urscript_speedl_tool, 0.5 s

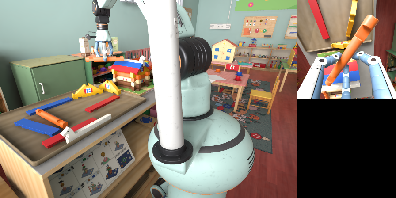R -250 165 977, -2 100 0, -29 0 96, 29, tips 0 -21 149, 20 11 146, -21 10 147. Base. Camera 1197, 0 40 92, 100 -1 0

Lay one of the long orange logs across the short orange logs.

speedl(in_tool([-0.209, 0.064, -0.077, 0.01, -0.01, 0.50]), a=5)
rq_move(230)
set_thumb([0.000, 0.000, 0.000])
set_index([0.000, 0.000, 0.000])
set_middle([0.000, 0.000, 0.000])
set_base([0.000, 0.000, 0.000])
